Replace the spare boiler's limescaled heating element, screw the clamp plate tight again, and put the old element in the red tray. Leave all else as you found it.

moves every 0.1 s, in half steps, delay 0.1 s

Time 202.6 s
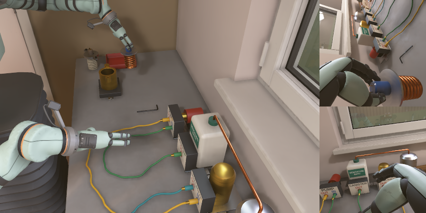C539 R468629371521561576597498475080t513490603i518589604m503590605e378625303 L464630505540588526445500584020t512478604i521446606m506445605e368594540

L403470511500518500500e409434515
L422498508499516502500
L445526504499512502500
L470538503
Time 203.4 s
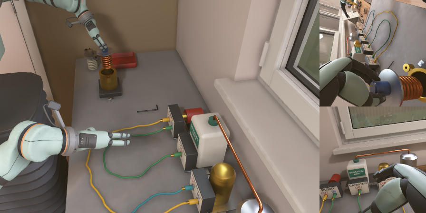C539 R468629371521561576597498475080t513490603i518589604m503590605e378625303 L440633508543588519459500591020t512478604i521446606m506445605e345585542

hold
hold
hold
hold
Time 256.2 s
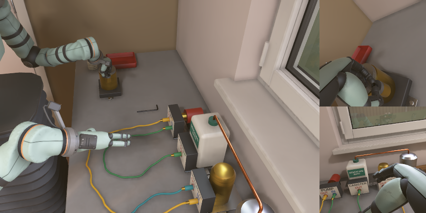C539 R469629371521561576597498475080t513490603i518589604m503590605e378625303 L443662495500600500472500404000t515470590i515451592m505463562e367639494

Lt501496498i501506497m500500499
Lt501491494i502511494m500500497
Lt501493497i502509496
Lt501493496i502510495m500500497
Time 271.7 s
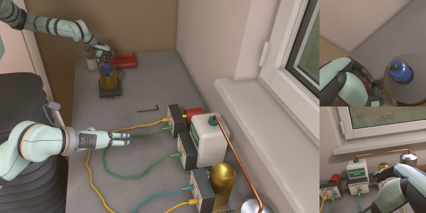C539 R468629371521561576597498475080t513490603i518589604m503590605e378625303 L438661521500600500416500446002t515470591i515450592m505463562e346613530

Lt500498500i500499500
Lt500502500i500501500
Lt500497497i501507497m500500499
Lt501491494i502512493m500500497
Lt502487492i503515491
Lm500500497
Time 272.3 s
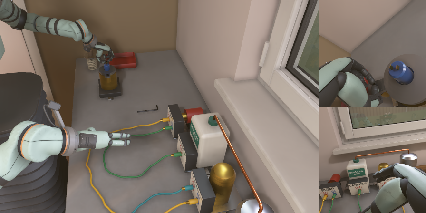C539 R468629371521561576597498475080t513490603i518589604m503590605e378625303 L438661521500600500416500446000t515469589i515451592m505463560e346613530

Lt502487493i503515491m500500497
hold
Lm500500497
hold
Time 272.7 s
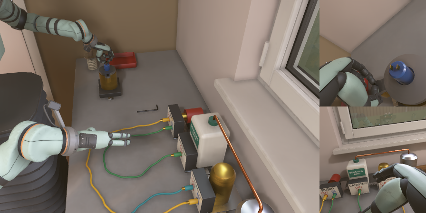C539 R468629371521561576597498475080t513490603i518589604m503590605e378625303 L438661521500600500416500446000t514468590i516451592m505463557e346613530

L497498498500506500500
L498498499500546500500m500500498
L500500497499588502500
L498500496499604502500
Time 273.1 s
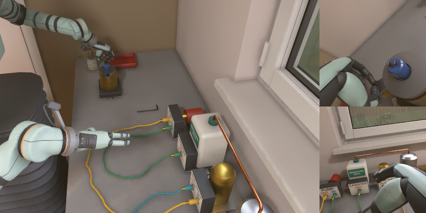C539 R468629371521561576597498475080t513490603i518589604m503590605e378625303 L438661521499600500405499467000t513468590i516451592m505463555e345608532

L498500496497606500500m500499498
L498498499500598500500
L499498502501588498500
L500498500500590500500
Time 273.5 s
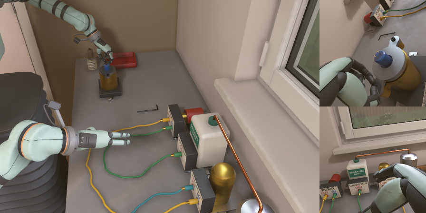C539 R468629371521562576597498475080t513490603i518589604m503590605e378625303 L438661521499600500409499541000t513468589i516451592m505462553e352587543

L500498500498602499500
L500498497498608499500
L500498497498610499500
L501498496500610500500
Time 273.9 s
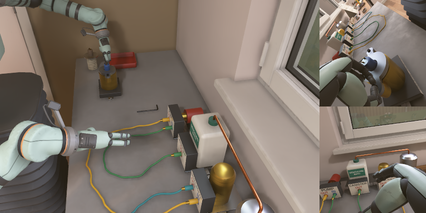C539 R468629371521562576597498475080t513490603i518589604m503590605e378625303 L438661521500600500463500593000t513468590i516451592m505462552e362592541

L499498494502610501500
L499498494502610501500
L496498495502612501500
L496498495500610500500
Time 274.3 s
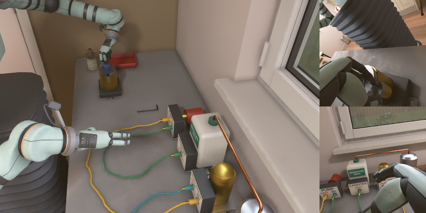C539 R469629371521562576597498475080t513490603i518589604m503590605e378625303 L438661521500600500534500594000t514469590i516452592m505462552e380596537

L496498495502610501500e559494477
L497498498502590501500t502492496i501508495
L497498498502546501500t500499500i500501500
Lt499501500i500499500
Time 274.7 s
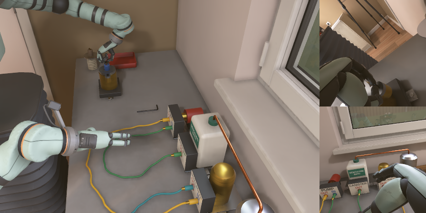C539 R469629371521561576597498475080t513490603i518589604m503590605e378625303 L438661521500600500591500541000t515470590i516452592m505462552e392595532

Lt499502500i500498500
Lt499502500i500497500
Lt500503500i500497500
hold
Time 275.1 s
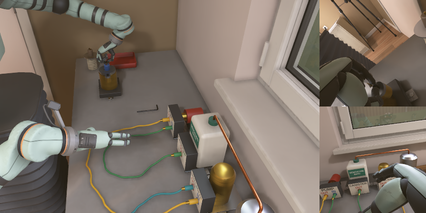C539 R468629371521561576597498475080t513490603i518589604m503590605e378625303 L438661520500600500592500539003t514472590i516450592m505462552e393595532

Li500498500
Lt501500500m500501504
Li499499500m500501505
Lm500500505
Lm500500505
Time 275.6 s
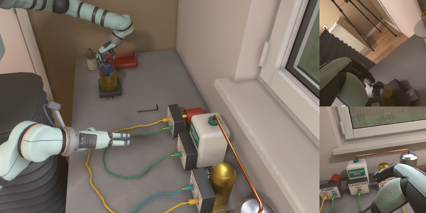C539 R468629371521561576597498475080t513490603i518589604m503590605e378625303 L438661520500600500592500539006t515473590i515448592m505463556e393595532

Lm500500505
L498498499498478499500m500500502
L500498500500432497500m500500502
L499498502501396498500
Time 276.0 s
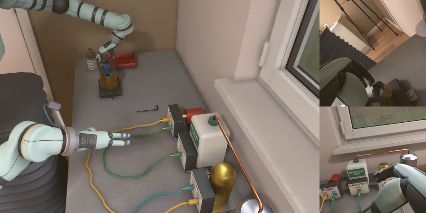C539 R469629371521561576597498475080t513490603i518589604m503590605e378625303 L438662520500600500589500545006t515473590i515448592m505463561e392595532

L499498502500384500500
L499496502498382499500
L499496502498382499500
L499496502500382500500
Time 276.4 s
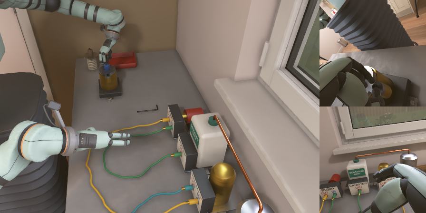C539 R468629371521561576597498475080t513490603i518589604m503590605e378625303 L438662521500600501527499596005t515473590i515448592m505463562e379595538

L499498502501380498500e409472523
L499498502500384497500
L496496502500388497500
L496498499501394498500
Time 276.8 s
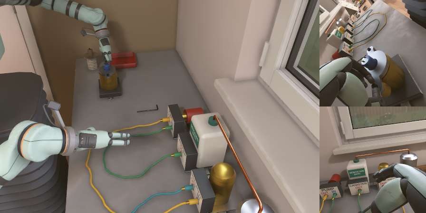C539 R468629371521561576597498475080t513490603i518589604m503590605e378625303 L438662522499600501451498587005t515473590i515448592m505463562e361590542

L496496495500408497500e472468507
L497496490498420496500e459526492
L500496490498418496500e441592469
L498496499501402498500e446626448
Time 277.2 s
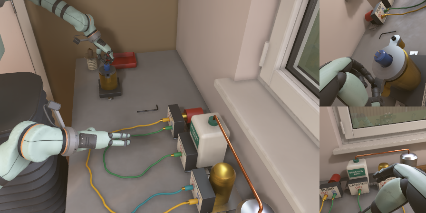C539 R468629371521561576597498475080t513490603i518589604m503590605e378625303 L438662521498600500403498525005t515473590i515447592m505463562e352586543

L495496506503386500500
L496496505503380500500
L500496500503378500500
L500498497503380500500
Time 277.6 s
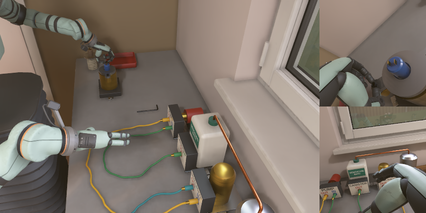C539 R468629371521561576597498475080t513490603i518589604m503590605e378626303 L437662521499600499410499457005t515473590i515447592m505463562e346612531

L499498494504396501500t500497501i501504500
L499498494503442502500t500496501i501505500
L498498496502482501500t500496500i501506499
L497498498t500497500i500501500
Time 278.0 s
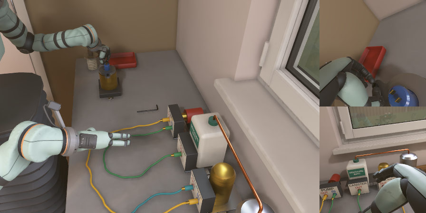C539 R469629371521561576597498475080t513490603i518589604m503590605e378626303 L437661521500600499470499405002t515471591i515450592m505463562e357632510

Lt500497499i500500499
Lt500498498i500505497
Lm500500499
Li501506498m500500498
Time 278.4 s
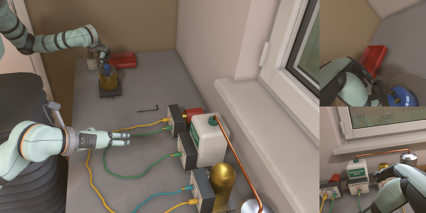C539 R468629371521561576597498475080t513490603i518589604m503590605e378626303 L437661521500600500471500404000t515469590i515451592m505463562e357632510

hold
Lm500500498
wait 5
L501498498499550502500
L501498498499600502500
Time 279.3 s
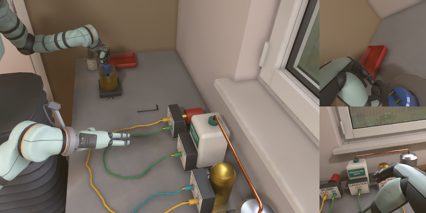C539 R468629371521561576597498475080t513490603i518589604m503590605e378626303 L438661521500600500466500406000t515469590i515451592m505463559e357632510

L497498500500618500500t500497499
L497498500498620499500i501506497
L498498496497620500500t500496499i501507497m500500499
L498500496497618500500t501495498
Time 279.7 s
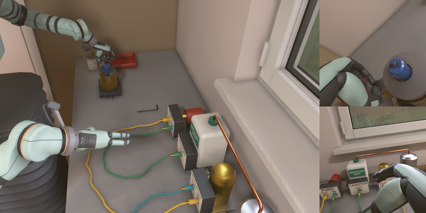C539 R468629371521561576597498475080t513490603i518589604m503590605e378625303 L438662522499600500406499465000t515469590i515451592m505463559e346609532

L500498497498604499500i502509495m500500499e539382551
L499494504500588497500t501494497m500500499
L500494510500584500500t500494498i501506497m500500499e536466512
L501494508500596500500t500494498i501506497m500500499
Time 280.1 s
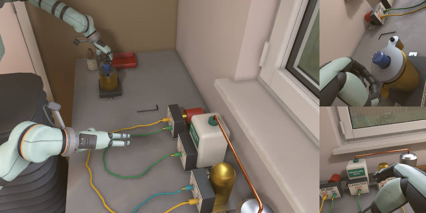C539 R468629371521561576597498475080t513490603i518589604m503590605e378626303 L438662521499600501408498539000t516467589i516455591m505463558e353586543

L504492505498612499500
L506494505496618499500t499494497i501508496m500500499
L506494502496620499500t499494496i501508495
L507494500498620499500
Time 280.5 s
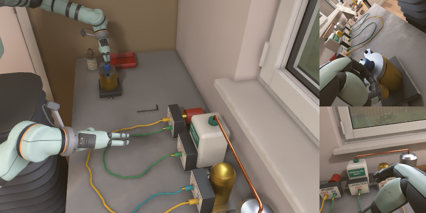C539 R468628371521561576597498475080t513490603i518589604m503590605e378625303 L437662521499600500466499594000t517465589i516456591m506463557e362593541

L508494499500618500500
L507494498500618500500t499494496i501509495
L507494498500620500500t499493496m500500499
L506494495500620500500t499492496i501509495
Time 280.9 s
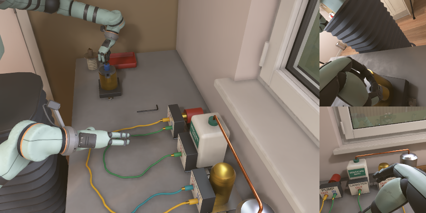C539 R468629371521562576597498475080t513490603i518589604m503590605e378625303 L437662521501600500552500585000t517465589i517457591m506463556e381596536

L505494494502608501500i501509494
L504494491502566501500t498496497i500505496m500500502
L505494489500524500500t498504500i500496499m500500505
Lt498508501i499491500m500502504
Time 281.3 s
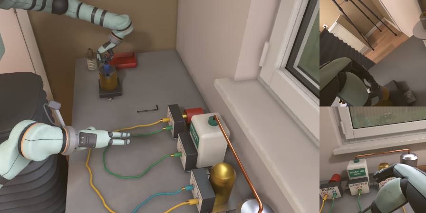C539 R468629371521562576597498475080t513490603i518589604m503590605e378625303 L437662522500600500592500539000t517465589i516457591m506463557e392596532

Lt497509502i498490501m500500505
Lt496508502i498492501
Lt498504500i499497500
Lt500501500i500501500
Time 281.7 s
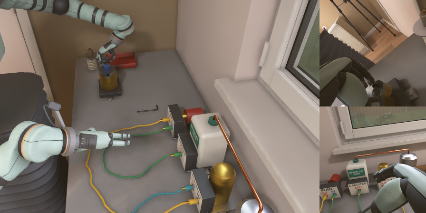C539 R469629371521561576597498475080t513490603i518589604m503590605e378625303 L438662520500600500592500538007t514474591i515446592m506464562e393596532

hold
Lt500499500
hold
hold
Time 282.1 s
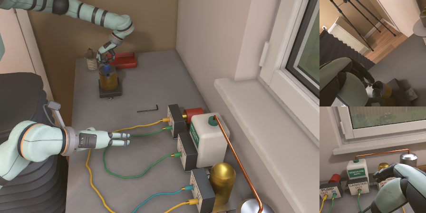C539 R468629371521562576597498475080t513490603i518589604m503590605e378625303 L438662521500600500592500538006t514474591i515448592m506463563e392596532

hold
L498496499500492500500
L497498500500456500500
L497498500500416500500
L499498502500398500500
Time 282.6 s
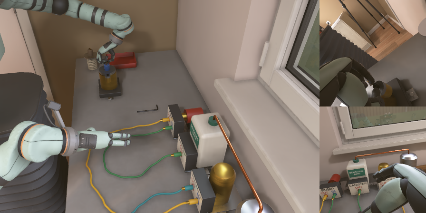C539 R469629371521561576597498475080t513490603i518589604m503590605e378625303 L438662520500600500586500551006t514474591i515448592m506463563e391596532

L498496503500394500500
L498496503500394500500
L499496502500394497500
L499498502500394497500
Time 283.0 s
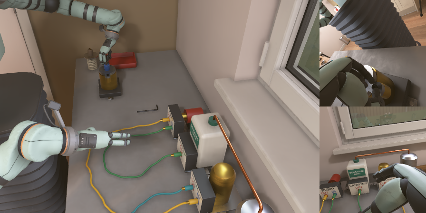C539 R468629371521561576597498475080t513490603i518589604m503590605e378625303 L438662521499600500524500597006t514474591i515448592m506463563e379596537

L499498502500394497500
L499496502501394498500
L497496500500394500500e435456517
L497498500500404497500
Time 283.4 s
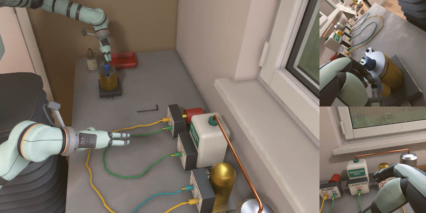C539 R468629371521561576597498475080t513490603i518589604m503590605e378625303 L438662522499600501447499585006t514474591i515448592m506463563e361592541

L497498498500416497500
L496496495498422499500e472488502
L497496490498422499500e453550483
L498498496501416498500e446592465
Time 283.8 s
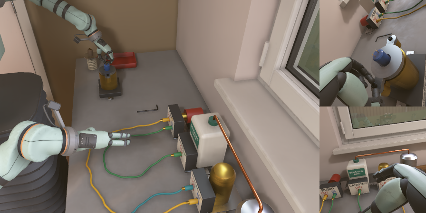C539 R468629371521561576597498475080t513490603i518589604m503590605e378625303 L438662521499600500406499534006t514474591i515448592m506463563e353585543

L498496503501406498500
L498496503503396500500
L499496502503392500500
L499496502503392500500e527616416
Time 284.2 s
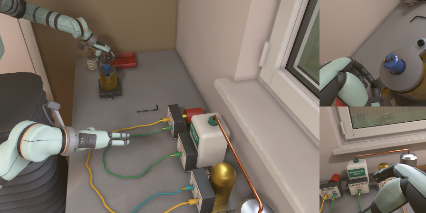C539 R468629371521561576597498475080t513490603i518589604m503590605e378625303 L437662521499600499406499466006t514474591i515448592m506463563e345605534

L498498499503392500500
L498498496503396502500i500502500
L496498495503430502500t500497500i500505500
L499498494503472502500
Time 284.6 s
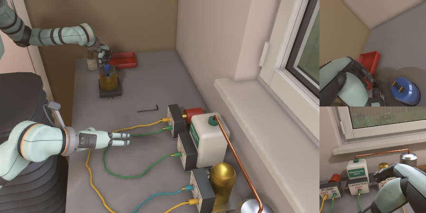C539 R468629371521561576597498475080t513490603i518589604m503590605e378625303 L437662522501600499460499409005t514474591i515448592m506463563e354629514

L498498499t500496500i500500499
Lt500497500i500500499
Lt500497500
Lt500500499i500502499
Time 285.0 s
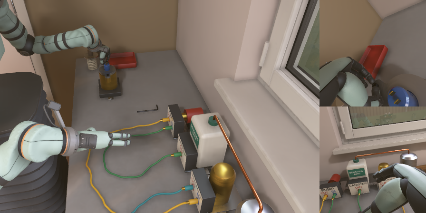C539 R468629371521561576597498475080t513490603i518589604m503590605e378625303 L437662521500600500471500404001t514470591i515450592m506463563e357633508

L500498497t501496497i501507497m500500498
Lt501494496i502508496m500500497
Lt501495497
Lt501494497i502508495m500500497
Lt501493496i501510494
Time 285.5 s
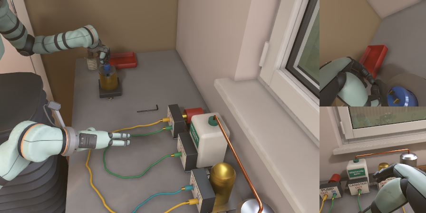C539 R468629371521561576597498475080t513490603i518589604m503590605e378625303 L437662521500600500471500404000t515468589i516451592m506463560e357633508

Lt501491495i501511493m500500497
L498498499500504500500t502489494i503513492
L500498500500540500500i503514492m500500497
L500498500500586500500i503513492
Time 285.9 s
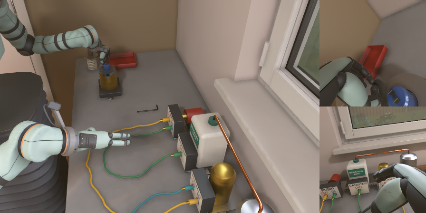C539 R468629371521561576597498475080t513490603i518589604m503590605e378625303 L437662521500600500470500405000t515468589i515451591m506463557e357632509

L500498500499612502500m500500498
L500498500499620502500i503514491m500500498
L500500497497622500500m500499498
L499500494497620500500t502488493
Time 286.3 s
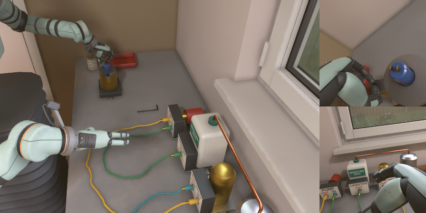C539 R468628371521561576597498475080t513490603i518589604m503590605e378625303 L438662522499600500413500451000t514468590i515451591m506463554e346611531

L499500494500606500500e540376557
L500498497500590500500
L499498502500582500500e541456515
L500498503500592500500
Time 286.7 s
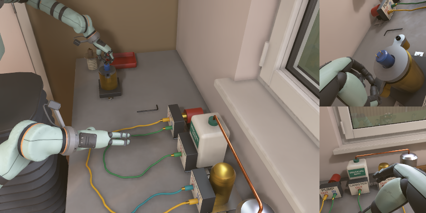C539 R468629371521562576597498475080t513490603i518589604m503590605e378626303 L438662521499600500404499529000t513469589i515451591m506462553e353585543

L500498500500610500500
L501498498498618499500
L500498497498620499500
L501498496498620499500
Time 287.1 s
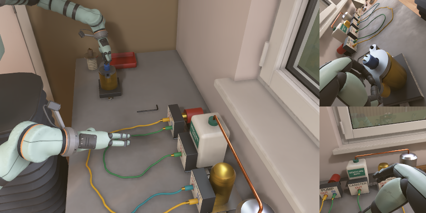C539 R468629371521561576597498475080t513490603i518589604m503590605e378625303 L438662521499600501452499588000t514469590i516451591m506462553e362591542

L499498494500620500500
L499498494502620501500
L496498495502620501500
L496498495500620500500
